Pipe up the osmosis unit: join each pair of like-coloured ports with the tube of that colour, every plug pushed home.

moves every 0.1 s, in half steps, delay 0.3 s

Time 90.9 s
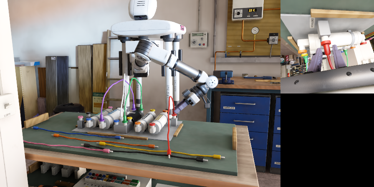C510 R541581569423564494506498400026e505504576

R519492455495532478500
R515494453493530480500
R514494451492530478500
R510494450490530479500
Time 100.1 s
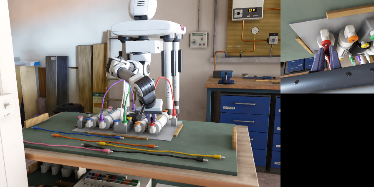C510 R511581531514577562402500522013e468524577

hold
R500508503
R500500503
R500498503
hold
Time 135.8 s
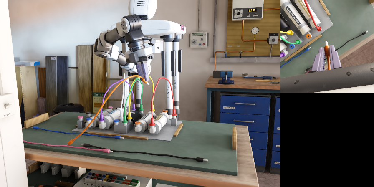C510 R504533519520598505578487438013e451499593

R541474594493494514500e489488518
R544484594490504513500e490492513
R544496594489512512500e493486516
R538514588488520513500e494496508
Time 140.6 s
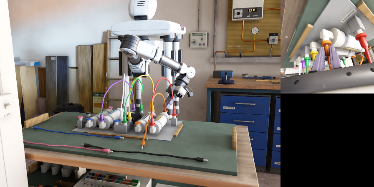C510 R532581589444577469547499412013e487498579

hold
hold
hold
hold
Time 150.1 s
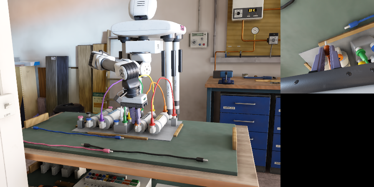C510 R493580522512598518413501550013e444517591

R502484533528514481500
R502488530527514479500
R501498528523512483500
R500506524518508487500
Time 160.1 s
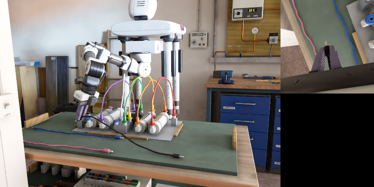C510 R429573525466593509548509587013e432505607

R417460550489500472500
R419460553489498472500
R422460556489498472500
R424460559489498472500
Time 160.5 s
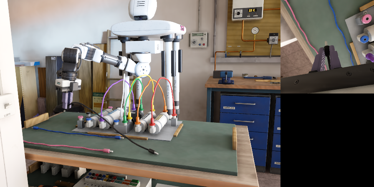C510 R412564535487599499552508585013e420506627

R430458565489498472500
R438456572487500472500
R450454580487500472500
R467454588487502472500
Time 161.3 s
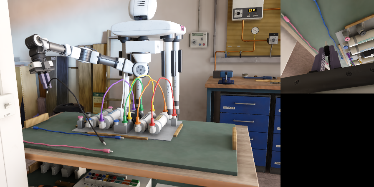C510 R384546565528594481552502585013e412511653

R579504580490492482500
R591516567494488487500
R599528555497486490500
R603536544496484493500
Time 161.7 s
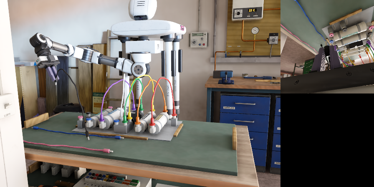C510 R390540585543586472552502585013e412513676

R603542538498484494500
R603548531499482496500
R603552525500482497500
R603554522502480499500
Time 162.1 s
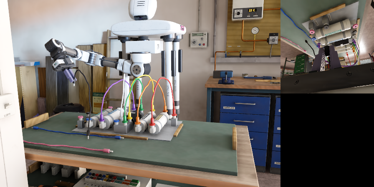C510 R410545598552581473544502590013e415520694

R603554520502480499500e506534519
R602556518500480497500e503538513
R601558519500480497500e502532506
R595558519500482497500e501530502
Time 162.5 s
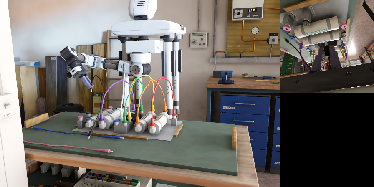C510 R432555604556580480532502595013e418526703

R588554517502482496500e496532498
R571548518499486493500e502536499
R551540517499490490500e504538505
R528524511500494494500
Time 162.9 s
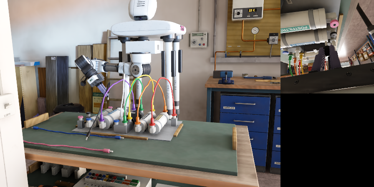C510 R454568608560579488518501598013e419533705

hold
hold
hold
hold
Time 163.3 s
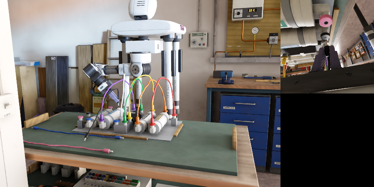C510 R465576611565576493510500600013e419540705

hold
hold
hold
R500506500
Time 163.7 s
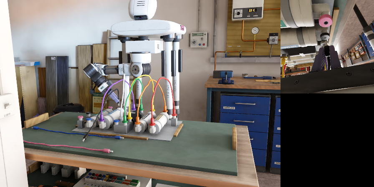C510 R465576611565576494509500600013e419540705

R500512500
R500514500
R497512500
R499512498
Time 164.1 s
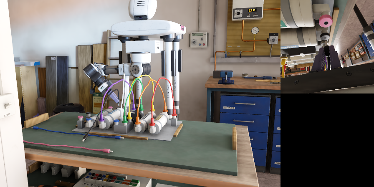C510 R465577611565576494509500600013e419540705

R500512500
hold
R503506500
hold
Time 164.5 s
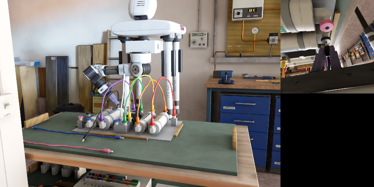C510 R465579611565576494509500600013e419541705

hold
R502510499
R502518499
R502522499
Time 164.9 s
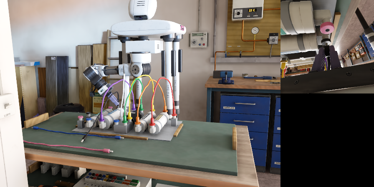C510 R465580611564576494510500600013e419542705

R503524500
R503518500498500501500
hold
hold
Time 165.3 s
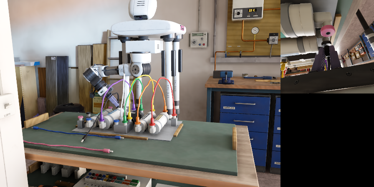C510 R465582611565576494509500600013e419543705

R503506500
R503498500
R503496500
hold
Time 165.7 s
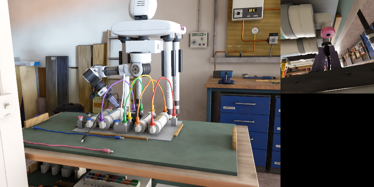C510 R465583611566575493510501600013e420543705

hold
R500500500500500500500
hold
hold
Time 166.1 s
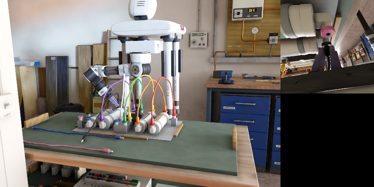C510 R465583611564577493510501600013e420542705

hold
R500500500500500500513
hold
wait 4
R492494499500496500500
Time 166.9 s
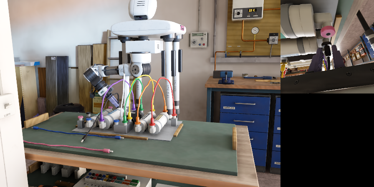C510 R465582611564577493510501600026e420542705

R471482496501490507500
R450474490500484516500
R441478480497478521500
R438486471497474524500
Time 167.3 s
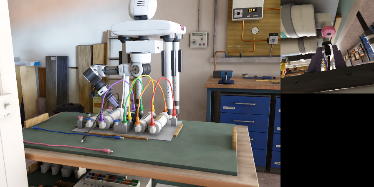C510 R463582611564577495508501600026e419542705

R440492467495472525500
R443496461495472525500
R448498458494472526500
R453498454491474526500
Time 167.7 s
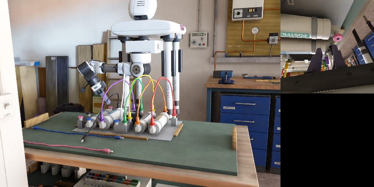C510 R451577606551586503490502600026e415534696

R456498448491474526500
R461498442490474525500e489484444
R465500435488474526500e491488440
R470500431487474524500e493486440
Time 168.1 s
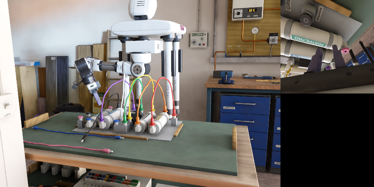C510 R440576597533594507470504595026e411528684

R473500428487474524500e495488441
R478502424487474524500
R485504421485474523500
R492504420483474523500
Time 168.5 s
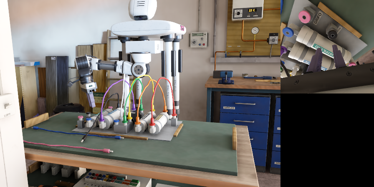C510 R433576582514599503451504587026e409525671

R499504422481474521500
R506506424481474521500
R513508423483474520500
R519510423482474518500
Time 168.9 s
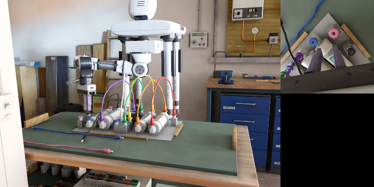C510 R430577565497600493434503575026e409523659

R523510425479474518500
R523512428477474517500
R519512433478476514500
R514514443479478513500
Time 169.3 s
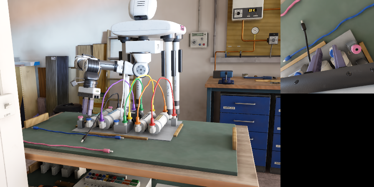C510 R433579549485597479420501560026e410523648

R511516457482480510500
R505512472487486506500
R500508487493494504500
hold
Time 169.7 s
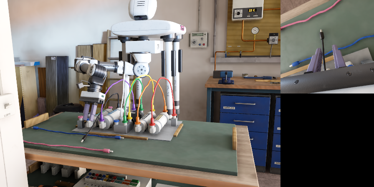C510 R437581535481590461411500545026e411525641

hold
hold
R491536471509500495500
R483568446516500494500
R485568452515500495500
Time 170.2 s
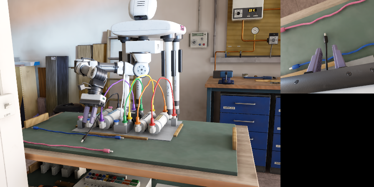C510 R437583533480588456409500541026e410528641

R492546475507500496500
R496524493503500497500
R499512498
R499506498
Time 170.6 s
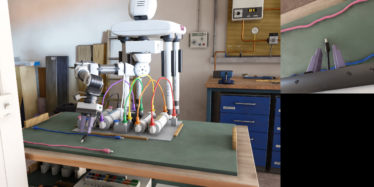C510 R434593525483592464409500541026e413532631

hold
hold
R500500500500500500474
hold
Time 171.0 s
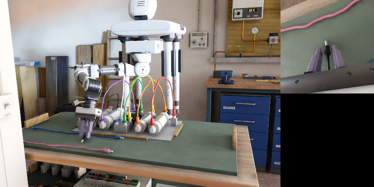C510 R434597524484592465409500541026e413534630

hold
hold
hold
hold
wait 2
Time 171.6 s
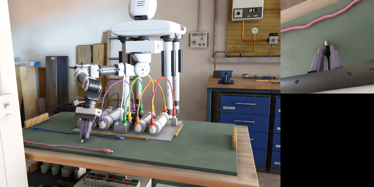C510 R434597524484592465409500541014e413534630

R499476508507496496500
R498454520515494493500
R496446538523490491500
R494452555531486490500
R493456566533486490500
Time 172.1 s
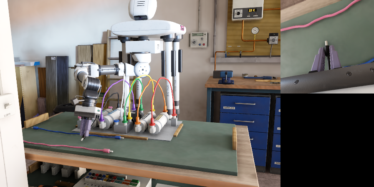C510 R434594525487594468408500540013e413533630

R494460570535486489500
R493464575536484490500
R491466579535484491500
R491468582536484493500
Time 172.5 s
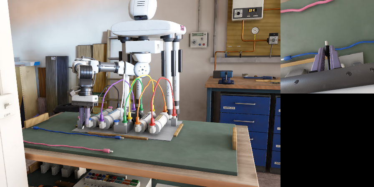C510 R433583537496599488405500531013e413526632

R489470583536484493500e502468514
R489476583535482494500e505458515
R491480582535482494500e507448515
R491486582536484496500e511450509
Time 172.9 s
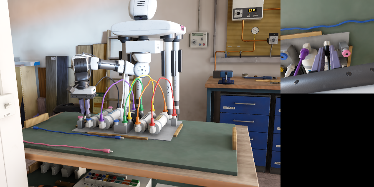C510 R431576554502599514402499519013e413520635

R491492579536484496500e506468508
R494500573534484497500e505480503
R493506566531484497500e510472497
R494514555527486498500e509480492
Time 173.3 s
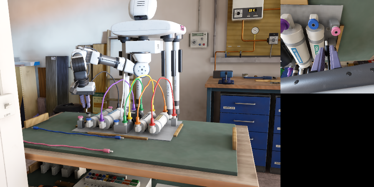C510 R429572572502592539400500506013e414510638

R497516539521490500500
R500512521513494500500
hold
hold
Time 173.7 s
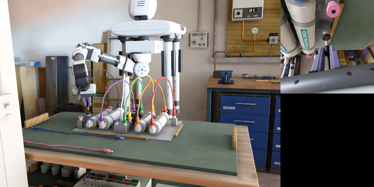C510 R428574585499582558400501496013e416505638

hold
R499508498500500503500
R497516497
R499516498
R500512500
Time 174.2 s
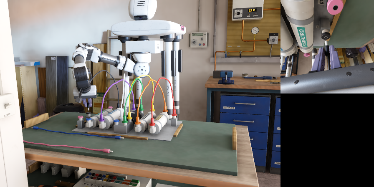C510 R428575586498579561400502494013e416506638

R500512500
R500514500
hold
hold
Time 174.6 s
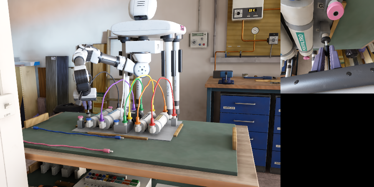C510 R427579586497579561400501494013e416508637

hold
R500510500
R500520500
R500522500
R500524500
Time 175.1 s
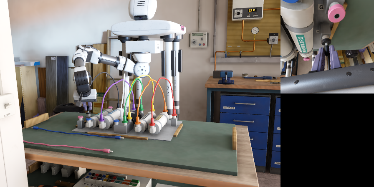C510 R427580586497579561400501494013e415508636

hold
hold
hold
R500508500
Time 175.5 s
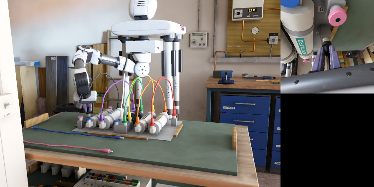C510 R427582586496579562400500494013e415510635

R498500501
R498498501
hold
R500498500
hold
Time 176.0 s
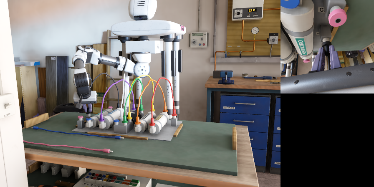C510 R427582586497579561400501494013e415510636

R500498500500500500513
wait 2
R500498500
R500498497
R503490479492494499500
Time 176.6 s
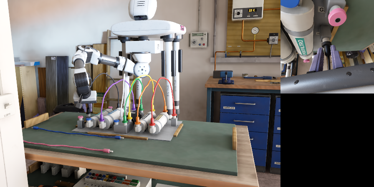C510 R427582586497579561400501494026e415510636

R506482458482486497500
R508482448476478494500
R507488447474476494500
R506494445474474494500
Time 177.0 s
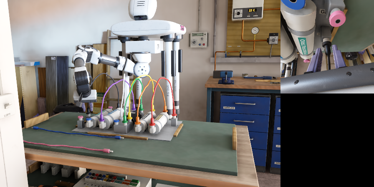C510 R428580583495582557400501491026e415509636

R507498447474474491500
R508502448474476488500
R508504451474476488500
R508504451473474486500
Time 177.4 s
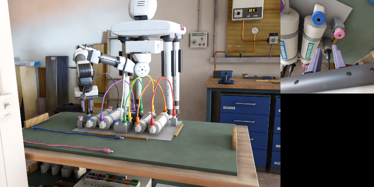C510 R429578571491591540404502472026e416508635

R508504451474474485500
R509504453476476484500
R511504451477476483500
R514506451477476483500
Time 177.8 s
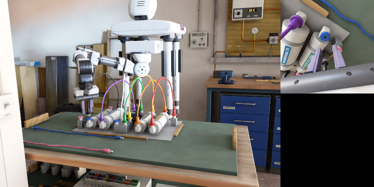C510 R431578561494598520411504454026e415511637

R517506452477474483500
R519506455479474481500
R521506456480476480500
R526506460480476480500
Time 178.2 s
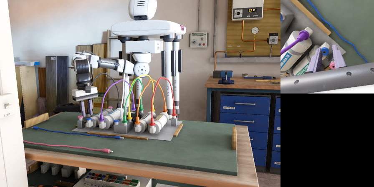C510 R434579550505600503422506438026e413517637

R531508463481474477500
R535510470481474477500
R538510473482476479500
R543510476482476479500
